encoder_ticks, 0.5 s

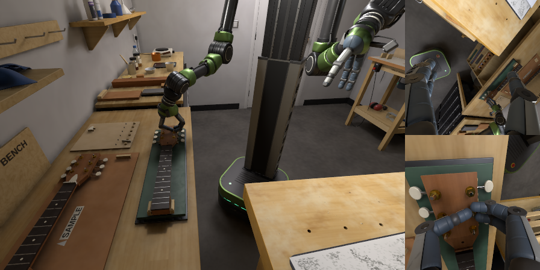R joints -1 15 72 -25 -67 -126, 577 -242 50, -10 11 -99, -66 73 15, 0, tips 0 -9 129, 12 5 128, -12 11 131. L joints 32 -4 141 40 -92 148, 440 323 349, 27 -9 -96, 91 -31 29, 126, tips 0 75 145, 12 -74 147, -12 -74 147. Torso joints 831. Base. Camera 1137 335 557, -67 -49 -56, -58 81 -2
2040,2213,2870,1764,1288,618,0,0,-9,129,12,5,128,-12,11,131,2412,2007,3652,2508,997,3737,126,0,75,145,12,-74,147,-12,-74,147,831,0,0,2048

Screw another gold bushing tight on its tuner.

2025,2313,2723,1749,899,1416,0,0,-3,126,12,4,128,-12,4,128,2411,2007,3651,2507,997,3737,126,0,75,145,12,-74,147,-12,-74,147,831,0,0,2048
